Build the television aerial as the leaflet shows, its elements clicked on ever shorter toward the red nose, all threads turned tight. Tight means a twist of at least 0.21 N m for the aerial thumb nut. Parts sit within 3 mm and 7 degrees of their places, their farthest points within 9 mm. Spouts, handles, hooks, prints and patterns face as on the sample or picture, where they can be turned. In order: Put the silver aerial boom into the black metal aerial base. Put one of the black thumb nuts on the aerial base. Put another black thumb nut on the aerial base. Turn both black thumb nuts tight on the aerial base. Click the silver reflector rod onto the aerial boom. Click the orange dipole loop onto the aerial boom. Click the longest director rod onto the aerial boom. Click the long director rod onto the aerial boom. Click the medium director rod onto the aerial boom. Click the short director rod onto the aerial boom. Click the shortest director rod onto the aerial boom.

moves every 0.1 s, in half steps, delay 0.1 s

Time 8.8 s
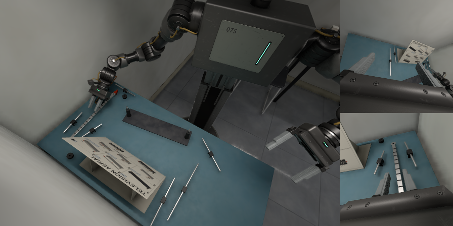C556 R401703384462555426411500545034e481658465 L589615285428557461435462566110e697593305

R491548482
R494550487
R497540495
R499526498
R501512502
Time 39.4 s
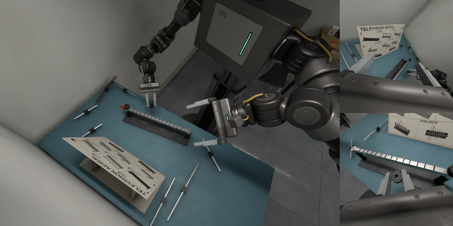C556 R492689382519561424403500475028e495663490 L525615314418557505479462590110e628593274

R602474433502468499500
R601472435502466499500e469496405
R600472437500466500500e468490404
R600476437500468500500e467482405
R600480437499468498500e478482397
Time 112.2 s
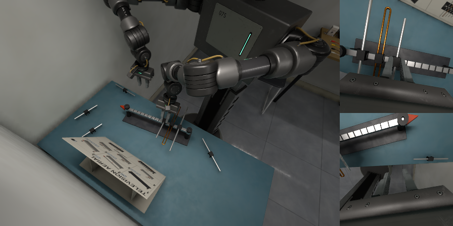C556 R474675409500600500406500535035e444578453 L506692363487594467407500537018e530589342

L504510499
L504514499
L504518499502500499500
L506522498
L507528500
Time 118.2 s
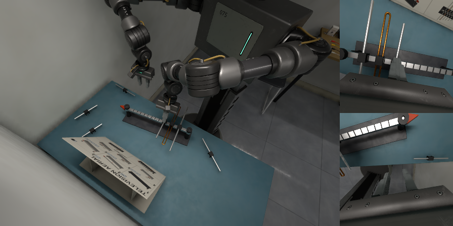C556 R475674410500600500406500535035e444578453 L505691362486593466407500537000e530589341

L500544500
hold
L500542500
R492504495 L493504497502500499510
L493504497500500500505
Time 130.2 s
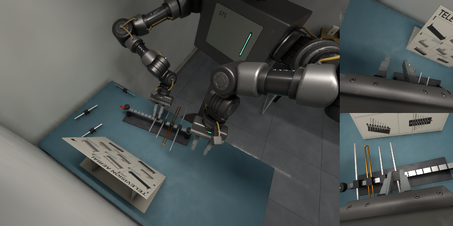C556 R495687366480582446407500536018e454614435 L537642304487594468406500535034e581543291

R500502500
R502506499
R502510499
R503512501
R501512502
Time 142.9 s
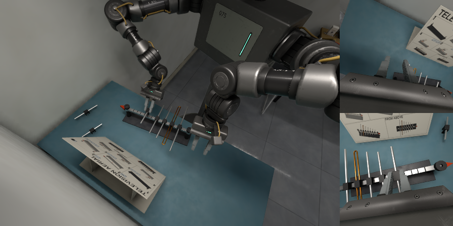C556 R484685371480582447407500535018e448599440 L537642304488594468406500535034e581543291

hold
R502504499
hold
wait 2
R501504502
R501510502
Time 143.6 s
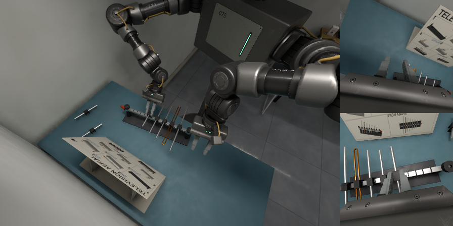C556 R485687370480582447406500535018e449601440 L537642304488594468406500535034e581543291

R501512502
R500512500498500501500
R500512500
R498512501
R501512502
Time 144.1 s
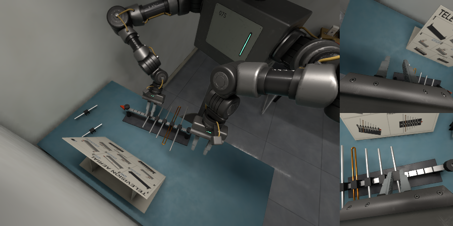C556 R485690370480582446406500535018e449604442 L537642304488594468406500535034e581543291

R501512502
R500512500
R500512500
R501512502
R502516503
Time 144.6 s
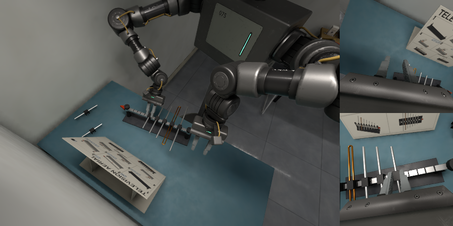C556 R485692370480582446406500535018e449606442 L537642304487594468406500535034e581543291

R502520503
R502524503
R503530505
R502534506
R503540508
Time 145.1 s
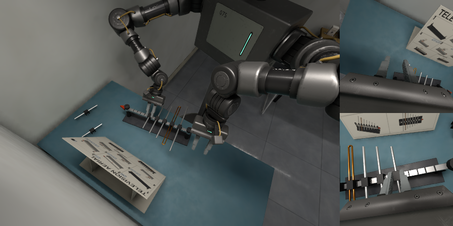C556 R485693370479581445407500536018e449607443 L537642304487594468406499535034e581543291

R499502498502500499500
hold
hold
hold
hold
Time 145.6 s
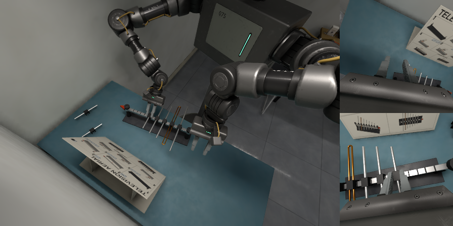C556 R485693370479581446407500536018e449607443 L536643303488594468406500535034e581543291

hold
R501500502502500499500
R501498502
hold
L501500502
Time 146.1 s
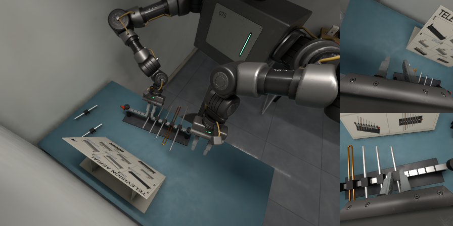C556 R485693370479581446407500536018e449607443 L536643303488594468406500535034e581543291

hold
hold
hold
R501496502502500499516
hold
hold
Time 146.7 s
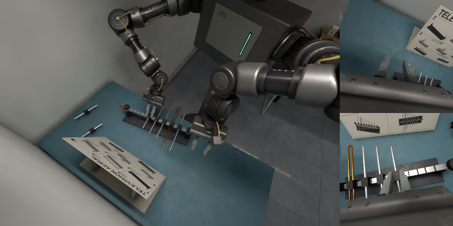C556 R485692370479581446407500536025e449606442 L536643304488594468406500535034e581543291

hold
R496490501
R487468502
R463452505498502501500
R431450511495506503500
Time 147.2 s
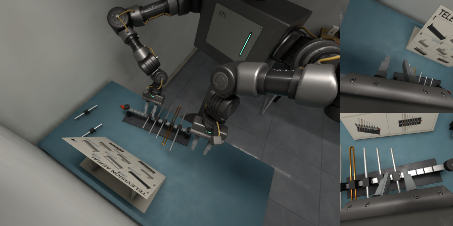C556 R484689371480582446407500536034e449604443 L536643304488594468406500535034e581543291

R403466516491510504500e478468579
R391490519489514505500e482492590
R385508518487516506500e490512590
R385516518487516506500e496520582
R384518516487514506500e500518569
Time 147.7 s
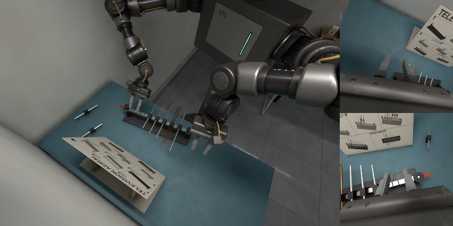C556 R462683374472577443410500544034e444599460 L537642304487594468406500535034e581543291

R385518518486514507500e503516556
R386518519487516509500
R387518521487516509500
R388518518488516508500
R386518519488516508500
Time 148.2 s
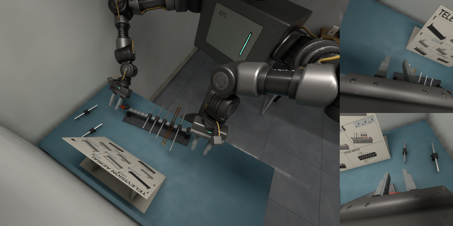C556 R433688379460568439417500555034e445603473 L537642304487594468406500535034e581543291

R388518518488516510500
R388522518488516510500
R392526518489514509500
R392532518489514509500
R410534516493510507500
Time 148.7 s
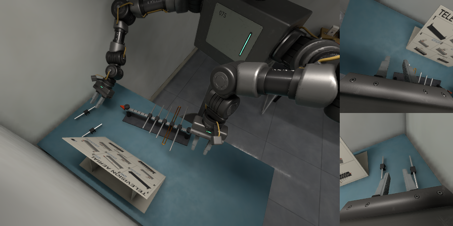C556 R404693384447559439425500566034e447610474 L537642304487594468406500535034e581543291

R437534510
R464524504498502501500
R487512502
hold
hold
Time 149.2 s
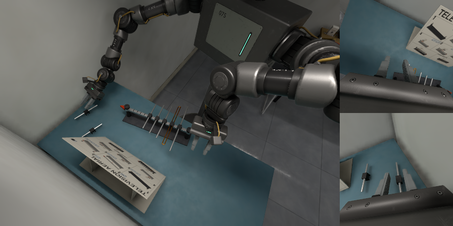C556 R389700387442555440428500569034e449617470 L536643304488594468406500535034e581543291

hold
hold
hold
R501500497
hold
hold
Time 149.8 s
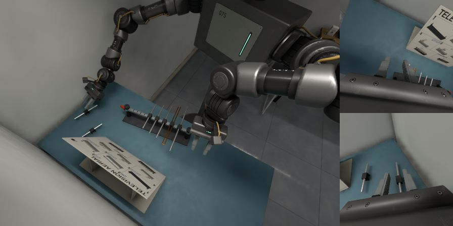C556 R390700386442555440428500569034e449617469 L537643304488594468406500535034e581543291

hold
R495518492
R489534486
R489548486
R493548493
R498540497
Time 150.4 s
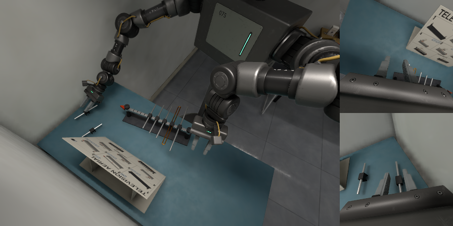C556 R388707384442555440428500569034e453624462 L537643304488594468406500535034e581543291

R498526501
hold
hold
R502500499
hold
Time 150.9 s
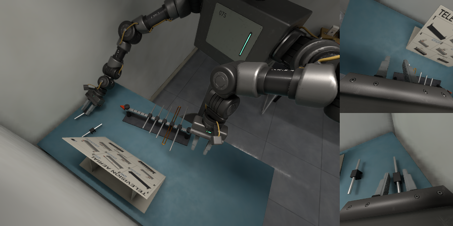C556 R387711384442555440428500569034e455627460 L537643304487594468406500535034e581543291

hold
R500500500500500500466
hold
hold
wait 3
R503486501e489482505
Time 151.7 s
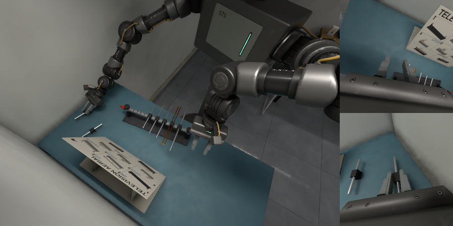C556 R387712384442555440428500569018e455628460 L537643304488594468406500535034e581543291

R507460500
R516430499500498500500
R531408496500494500500
R555404493500488500500
R579416489500486500500
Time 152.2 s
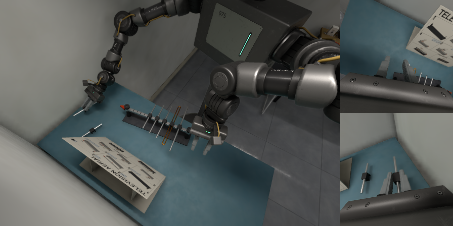C556 R391700384443555439427500568018e449617467 L536643304488594468406500535034e581543291

R599436488500484500500
R610456486500484500500
R617470486499484498500e497482521
R619476485499484498500e499490513
R617480486500484500500e500496507
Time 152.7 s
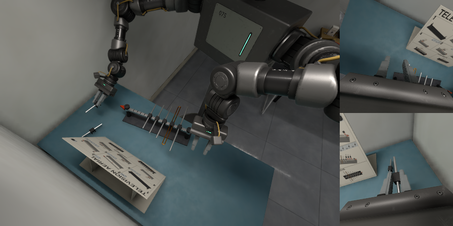C556 R415685380451555432419500559018e446606478 L537643304488594468406500535034e581543291

R620480486498482501500e501504502
R620480486498484501500e502508499
R620478486500484500500
R619484485500484500500
R619490485500484500500
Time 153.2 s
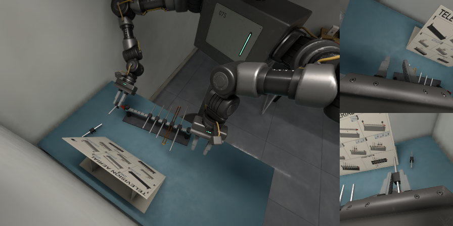C556 R445679377460555426412500547018e446607478 L537643304488594468406500535034e581543291

R614508488499486498500
R603530490499486498500
R581542493500490500500e524562470
R551540493e521550474
R527528497e515532486
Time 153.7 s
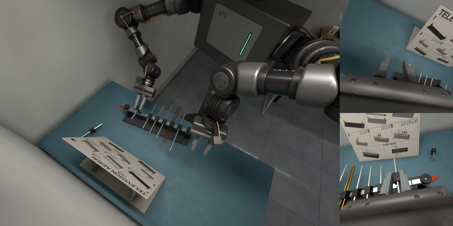C556 R471683374470555422407500536018e450619473 L537642304487594468406500535034e581543291

R509514499e507516496
Re502504499
R498500501
hold
hold
hold
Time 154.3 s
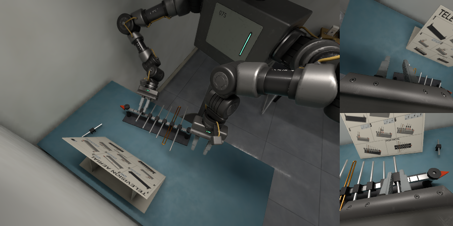C556 R474686373470555422407500536018e452623471 L537643304487594468406500535034e581543291

R500502500
R500508500
R500512500
R501512502
R501512502
R500512500
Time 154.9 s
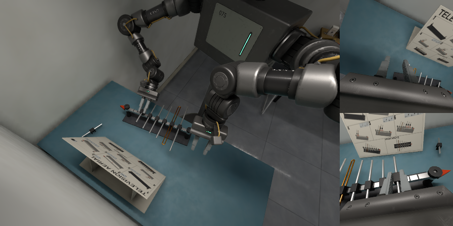C556 R474689373470555422407500536018e453624471 L537643304488594468406500535034e581543291

R500512500
R500512500
R500512500
R500512500
R501512502
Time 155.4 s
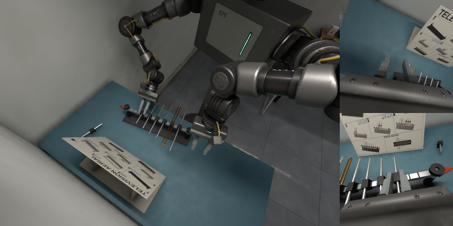C556 R474692373470555422407500536018e454626471 L537642304487594468406500535034e581543291

R502514503500500500500
R502518503
R502522503
R502528503
R503532505
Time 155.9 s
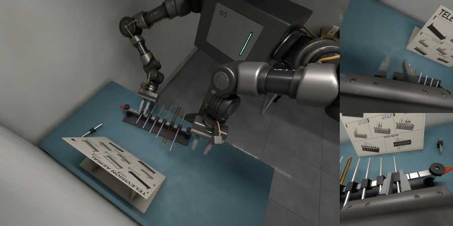C556 R474692373470554421407500536018e454627471 L537642304487594468406499535034e581543291

R503538505
R504542507
R497502499502500499500
R499502498
hold
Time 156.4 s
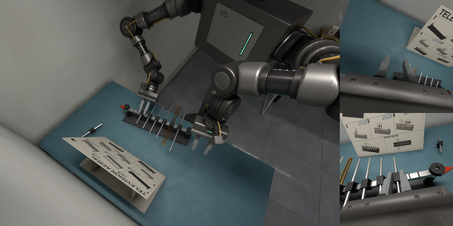C556 R474692373470554421407500536018e454627471 L537643304487594468406499535034e581543291

hold
hold
hold
R500500500
R500496500
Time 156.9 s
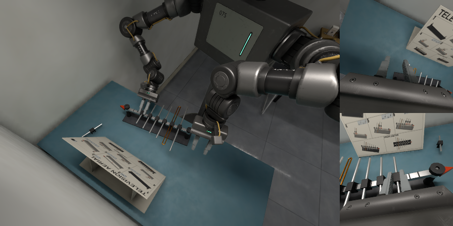C556 R474692373470554421407500536018e454627471 L537642304487594468406500535034e581543291

hold
hold
R501498502
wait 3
R501500502500500500516
hold
hold
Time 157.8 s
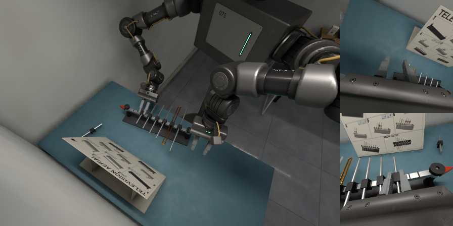C556 R474692373470554421407500536026e454627471 L537642304488594468406500535034e581543291

R500500500
hold
R494482499
R486460497
R458448487502504499500
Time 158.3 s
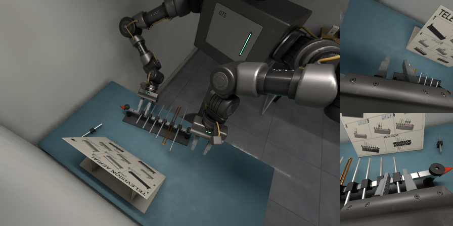C556 R474691373470554421407500536034e454626471 L536643304488594468406500535034e581543291

R428456478502510499500
R403478472500516500500e477448486
R393502472500520500500
R392516470500522500500
R393522472502522499500 L500500500
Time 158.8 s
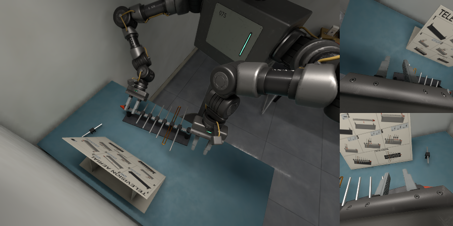C556 R456683368462554425411500545034e448615470 L537643304487594468406500535034e581543291

R394526473502522499500
R394526473501522502500
R396528472501520502500
R396530472500520500500
R400534475500520500500e514518445
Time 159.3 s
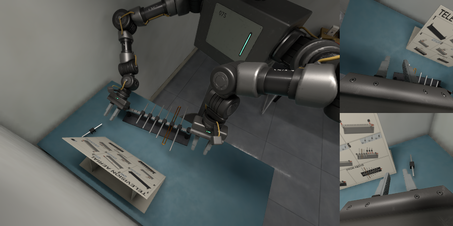C556 R429690361449555433421500561034e449616462 L537643304487594468406500535034e581543291

R404540477500520500500
R425538480501514502500
R451534487
R476520492
R492506498500500500500
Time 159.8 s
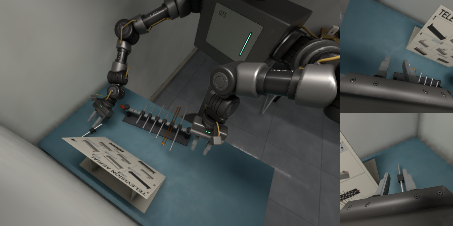C556 R407699356441555441429500571034e454622449 L536643303488594468406500535034e581543291

hold
R501500502
hold
R498508497
R492522491
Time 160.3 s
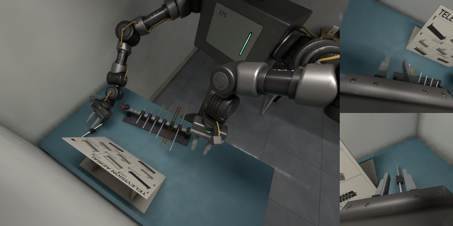C556 R406700356441555441429500571034e454623448 L537643304487594468406500535034e581543291

R487538487
R488548489
R494546494
R499536498
R500522500
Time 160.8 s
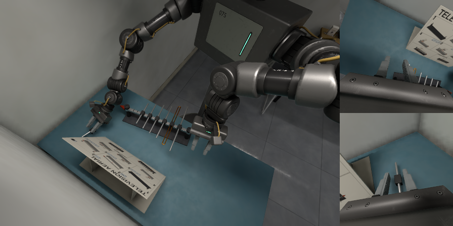C556 R404709353441555441429500571034e461630441 L536643304488594468406500535034e581543291

hold
hold
hold
R500500500500500500466
hold
hold
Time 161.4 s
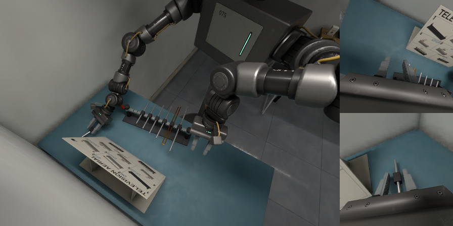C556 R404711353441555441429500571032e462631440 L537643304488594468406500535034e581543291

hold
hold
hold
R501490502
R505464504
R513436506500498500500
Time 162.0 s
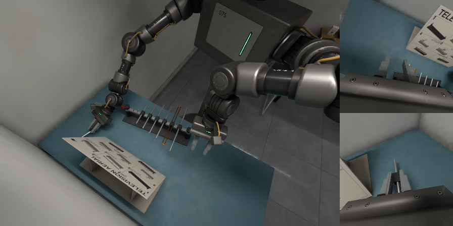C556 R404711354441555441429500571018e461631440 L537643304488594468406500535034e581543291

R528410510500492500500
R547400517500484500500
R568408527500480500500
R587426534499478498500e465442575
R603446540499478498500e477456570
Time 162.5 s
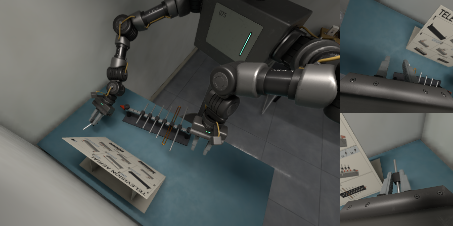C556 R413691357446555436424499564018e450617456 L536643304488594468406500535034e581543291

R608460544500478500500
R610468545500478500500
R612470544500476500500
R613478546499476498500
R613494546499478498500e506510542
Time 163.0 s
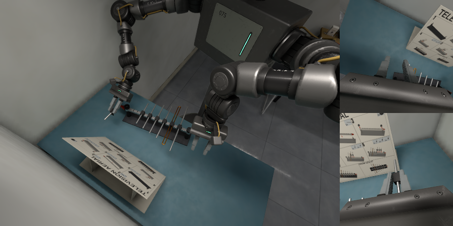C556 R440680368459555427413500549018e447609472 L537643304488594468406500535034e581543291

R604518542500480500500
R584536534500484500500
R556542523
R529534512
R512518504
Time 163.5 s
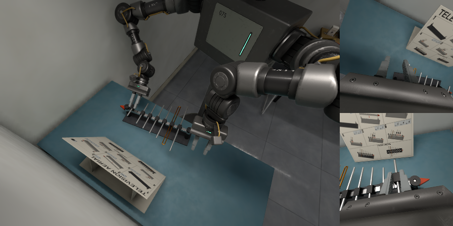C556 R463684377470555422407500536018e450616479 L537643304487594468406500535034e581543291

hold
hold
R500500500
R500504500
R500508500
R500512500
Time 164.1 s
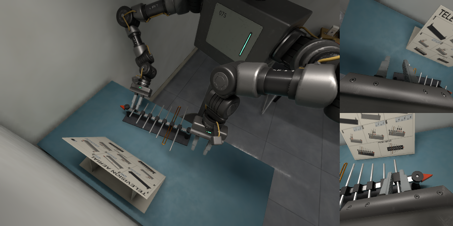C556 R464687377470555422407500536018e451619479 L537643304487594468406500535034e581543291

R500512500
R500512500
R500512500
R500512500
R501512502500500500500
